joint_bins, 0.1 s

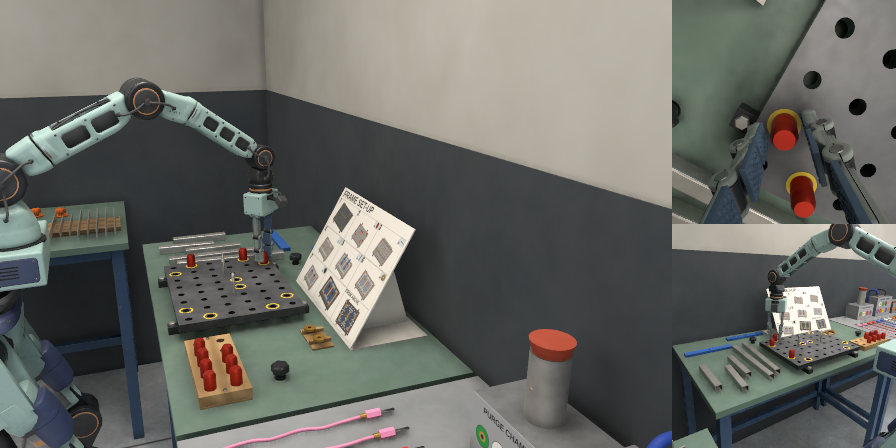R joints -6 58 5 67 -6 55 60, 652 97 873, 0 0 -100, -74 -68 0, 34. Torso joints 390. Base. Camera 215 -1489 1454, 37 88 -29, 92 -39 -1

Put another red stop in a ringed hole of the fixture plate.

128 126 128 128 128 130 128 63 128 128 128 128
